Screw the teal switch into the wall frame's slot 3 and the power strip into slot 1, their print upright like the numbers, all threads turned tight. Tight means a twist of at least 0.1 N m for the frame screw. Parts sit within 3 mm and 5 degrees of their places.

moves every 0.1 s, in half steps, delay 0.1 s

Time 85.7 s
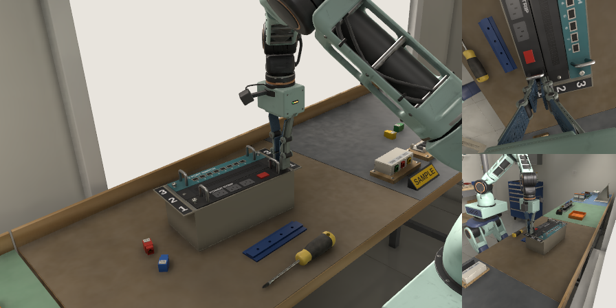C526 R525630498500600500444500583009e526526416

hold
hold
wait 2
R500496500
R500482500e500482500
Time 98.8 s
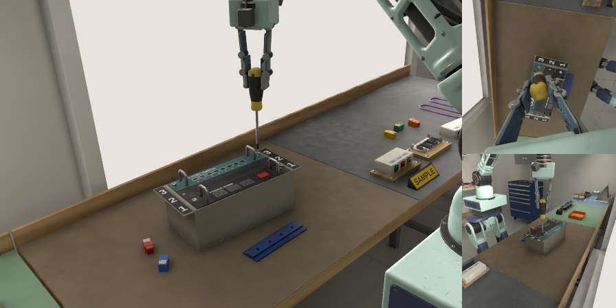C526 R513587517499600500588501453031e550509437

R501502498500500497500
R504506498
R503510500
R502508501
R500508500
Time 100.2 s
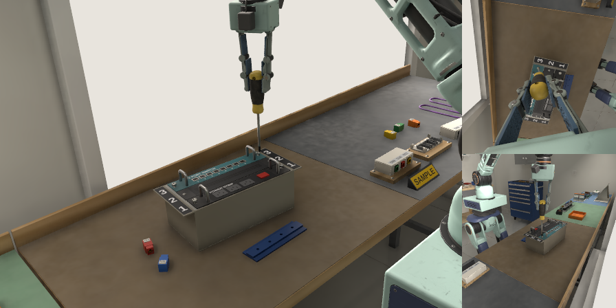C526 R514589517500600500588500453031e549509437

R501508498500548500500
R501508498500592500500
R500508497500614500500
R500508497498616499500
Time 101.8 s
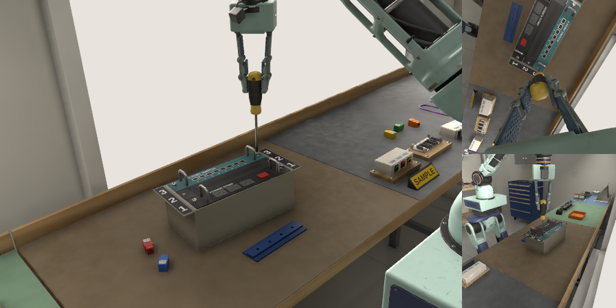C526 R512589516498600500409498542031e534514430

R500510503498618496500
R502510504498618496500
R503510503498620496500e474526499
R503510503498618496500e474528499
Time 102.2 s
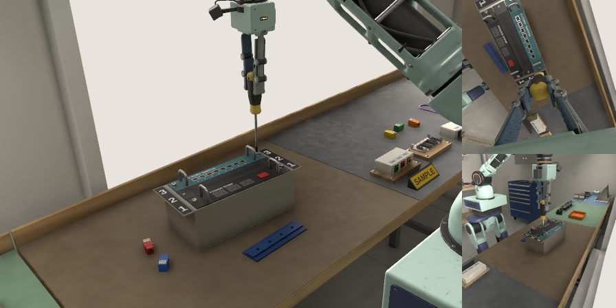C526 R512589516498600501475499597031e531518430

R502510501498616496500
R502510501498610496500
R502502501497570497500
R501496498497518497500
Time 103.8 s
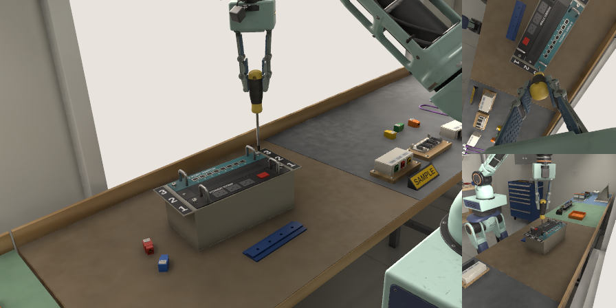C526 R513588515500600500400500495031e538512431

R504498501500384500500
R503498500500384500500
R502500501500384500500e516496509
R505500504500384500500
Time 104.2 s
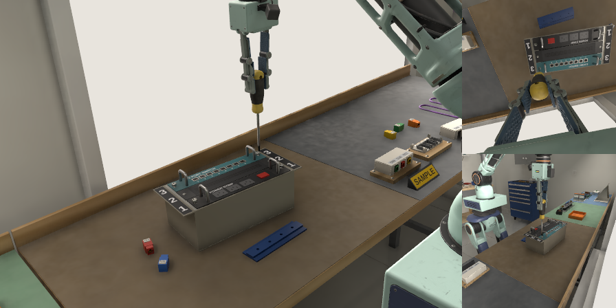C526 R514588515500600500449500414031e542510433

R502500504500384500500
R502498504500384503500
R502498504500384503500
R500500503502384501500e513498509
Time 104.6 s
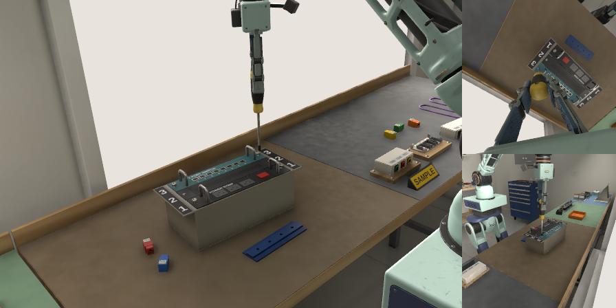C526 R514588516500600500533500406031e547509435

R497500503500382500500
R496500502500390500500
R500498503502434501500
R502498501502476501500
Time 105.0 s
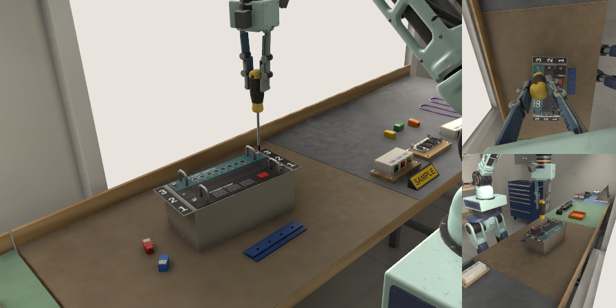C526 R514588517500600500588500452031e549509437

hold
hold
R497508500
R497516500500508500500
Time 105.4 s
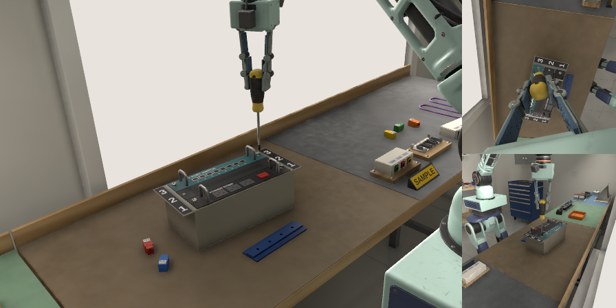C526 R514588517500600500588500453031e550509437

R498512499500548500500
R500508497500592500500
R500510497498614499500
R500510497498618499500
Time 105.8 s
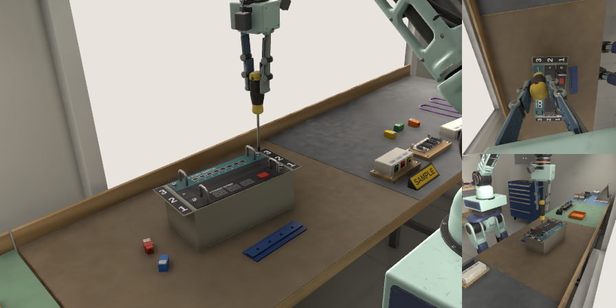C526 R514589516500600500559500419031e547509436

R500510497498618499500e473504485
R498510496498616499500
R495510496500618497500
R495510496500618497500
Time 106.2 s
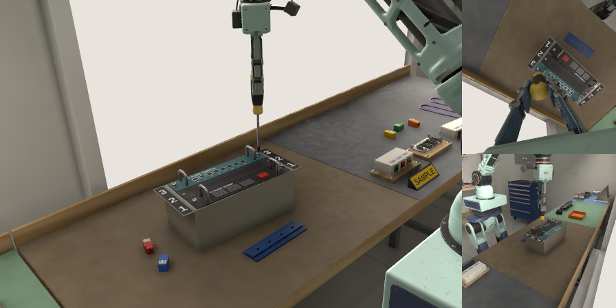C526 R514589516500600500465500406031e542510433

R497510497498620499500
R497510500498618499500
R497510500498616499500
R496510499500618497500e471516491
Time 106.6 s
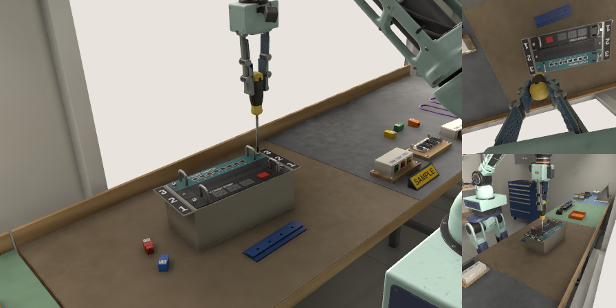C526 R513589515499600500410499457031e539511432

R496510499500620497500e469518489
R496510502500618497500e472520492
R497510503498616499500e476520498
R497512503498618499500
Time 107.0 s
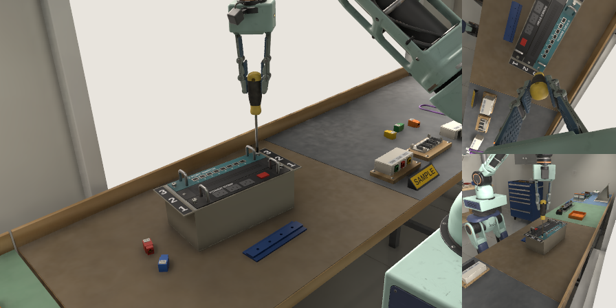C526 R512589516499600500415499552031e534515430

R499512502498618496500
R499512502498620496500
R500512503498620499500
R500512503498618499500
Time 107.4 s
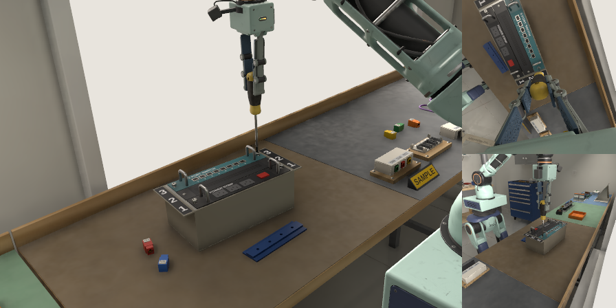C526 R512589516499600501475499597031e530518430

R500512503497616497500e479526500
R500510503497610497500e480526501
R500504500498570499500
R500496497498518499500
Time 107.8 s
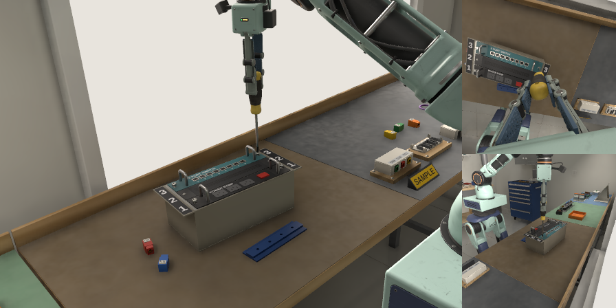C526 R512589517499600501555500584031e527521430

R500494497498458499500
R498496499500408500500
R498498496502388501500
R498500496502386501500
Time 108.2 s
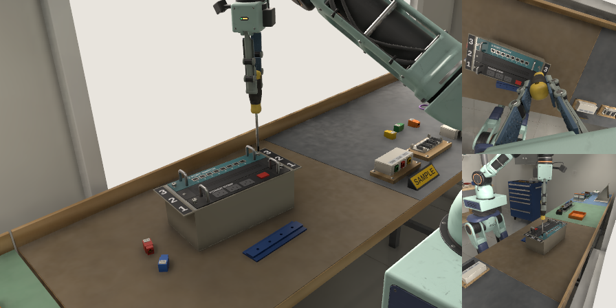C526 R512588516500600500503500600031e530519430

R501498496500384500500e511488502
R503498497500382500500
R501498496500384500500
R503500497500384500500
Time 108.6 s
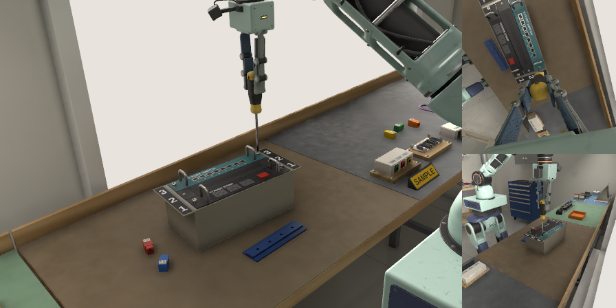C526 R512588516500600500432500574031e533515430

R504500498499384502500
R504500498499384502500e517488504
R503498500502386501500
R503500500502384501500
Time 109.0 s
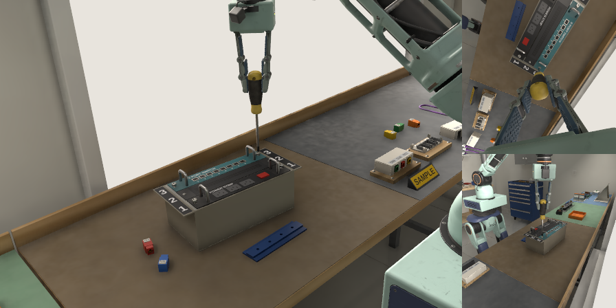C526 R513588515500600500400500496031e537512431

R504500501500382500500
R504498501500384500500
R503498503500386500500
R503498503502384501500e515494507
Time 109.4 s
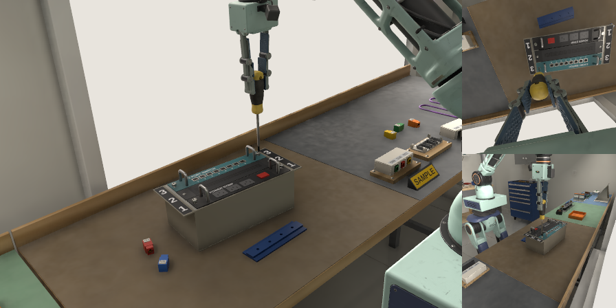C526 R514588515500600500449500414031e542510433

R502500504502384501500
R500500503500384500500
R500498503500384500500
R499500504500384500500
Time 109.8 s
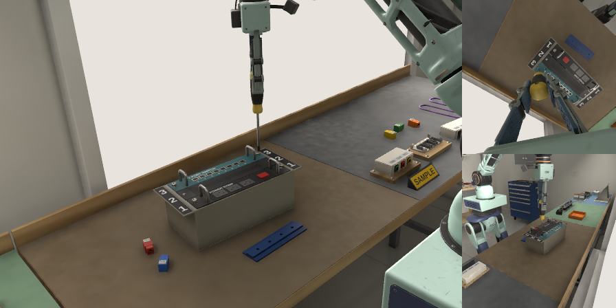C526 R514588516500600500523500403031e546509435

R499500504502384501500
R497500503500392503500
R499498502499434502500
R500498500500476500500
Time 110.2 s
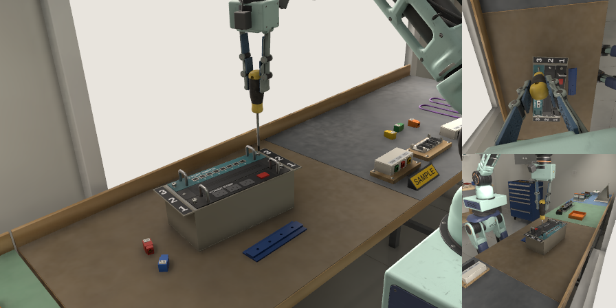C526 R513588517500600500586500449031e549509437

hold
hold
R500508500500500500500
R498514499500508500500
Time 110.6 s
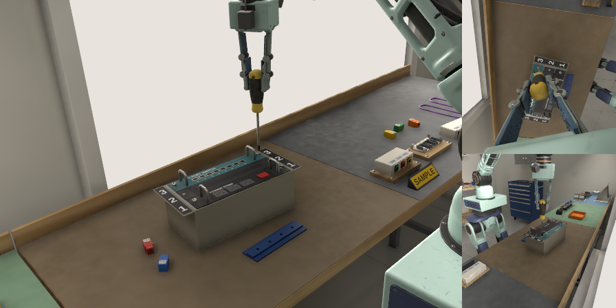C526 R514589517500600500588500453031e550509437

R498512499500548500500
R500508497500592500500e478502489
R500508497500614500500
R500510497498618499500
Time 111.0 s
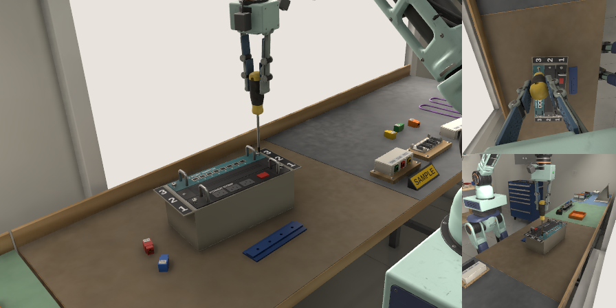C526 R514589516500600500550500413031e546509435

R498510499498618499500
R498510499498618499500
R497510497500620497500
R498510496501618498500e473506485
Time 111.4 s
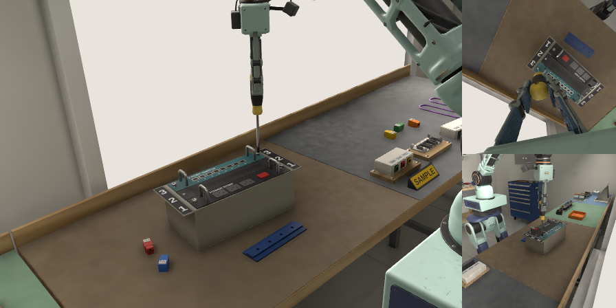C526 R513589516500600500464500407031e543510434

R497510497501618498500e472508486
R496510499498618499500e474512491
R497510500498618499500e474514493
R497510500498618499500
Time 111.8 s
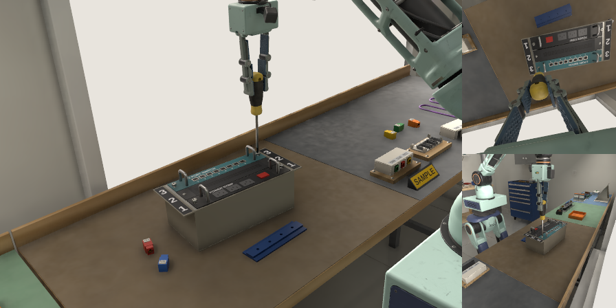C526 R513589515499600500406499467031e538512431

R497510500500618497500
R496510502497620497500
R497510500497618497500
R497510500498618499500
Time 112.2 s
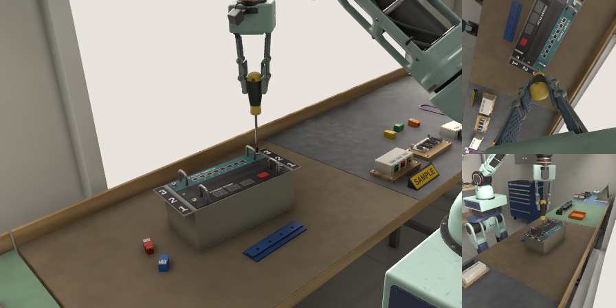C526 R512589516499600500415499552031e534515430

R499512502498618499500e474522496
R499512502497618497500
R497512503497618497500
R499512502497618497500
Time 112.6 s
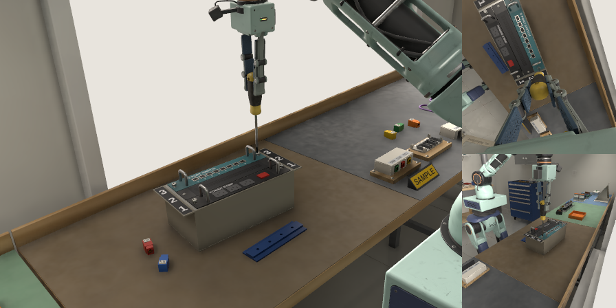C526 R512589516499600501485499599031e530518430

R502512501498618499500
R502510501498610499500
R500504500497570497500
R498496499498518499500e492510503
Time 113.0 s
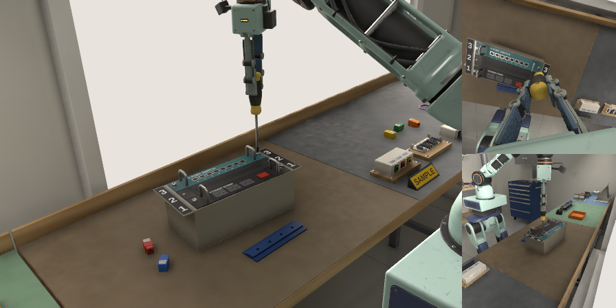C526 R512589517500600501553499585031e528521430

R498494499500456500500
R498494496500408500500
R500496497500388500500
R498498499499384502500
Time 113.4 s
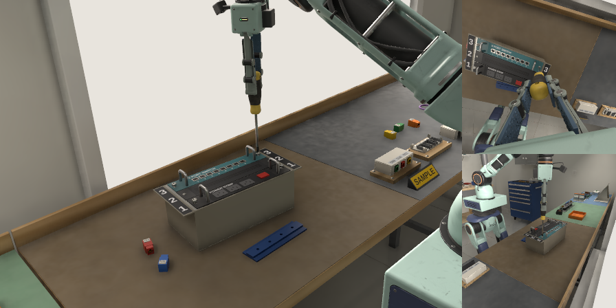C526 R512588516501600500503500600031e529519430

R500500497499384502500
R501500496500384503500e513484498
R501498496502384501500
R503498497500384500500
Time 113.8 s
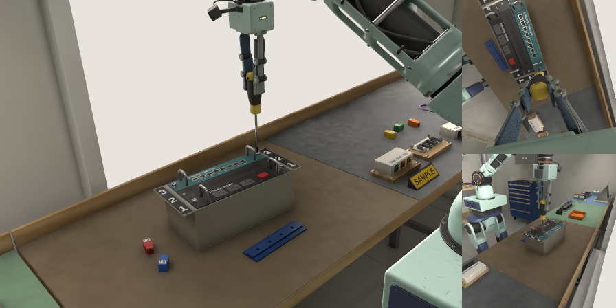C526 R512588516500600500433500574031e532516430

R504500498500384500500
R504500498500384500500
R504498498500384500500
R503498500500384503500
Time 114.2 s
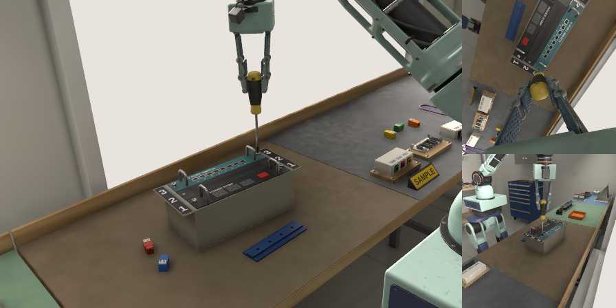C526 R513588515500600500401500484031e537512431

R504500501499384502500e516492506
R504500501500386500500
R502500501502384501500
R503498503502384501500
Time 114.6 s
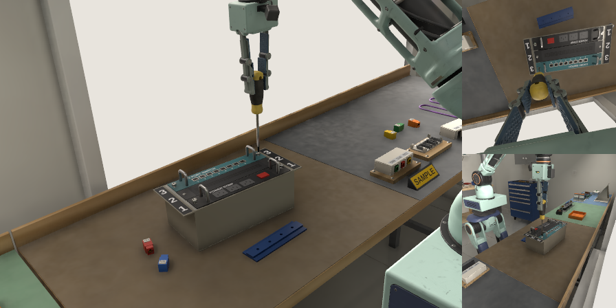C526 R513588515500600500439500421031e541510432

R503498505500382500500
R502498504500384500500
R500500503502384501500
R499500502502384501500e513498509
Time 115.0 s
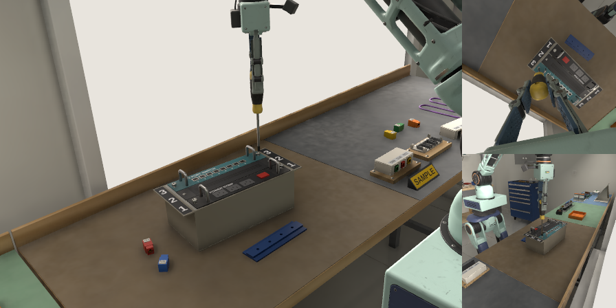C526 R514588516500600500523500403031e546509435

R497500503500384500500
R496500505500392500500
R500500503500432500500
hold
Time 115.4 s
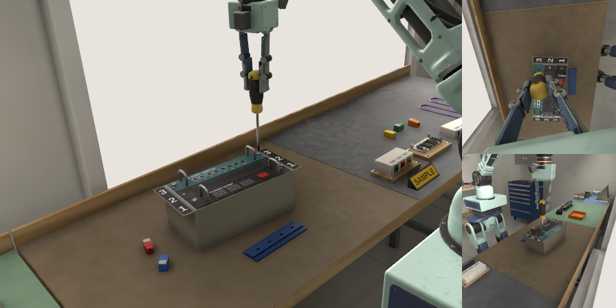C526 R513588517501600500586500450031e549509437

hold
R498498499500500500500
R500500500
R500506500
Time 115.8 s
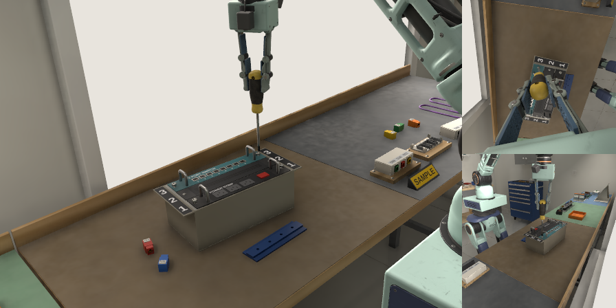C526 R513588517500600500588500453031e549509437

R499514502500508500500
R498510499500548500500
R500508497500592500500
R500508497500614500500e478502486
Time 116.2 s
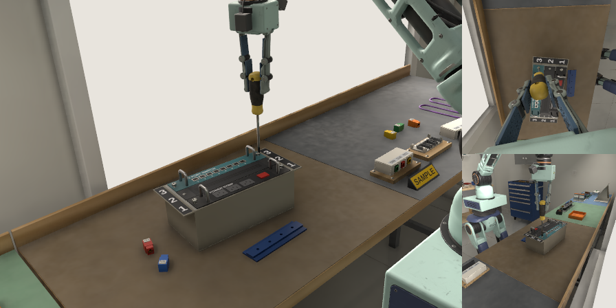C526 R514589516500600500558500419031e547509436

R500508497500616500500e475504486
R497508497500618500500
R497508497500618500500
R497508497500618500500
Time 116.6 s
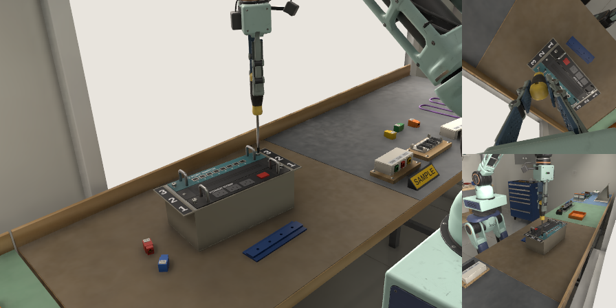C526 R513589516500600500486500401031e543510434

R497508497498618499500
R496510499498618499500
R496510499498618499500e472512489
R496510499500618497500e471514488
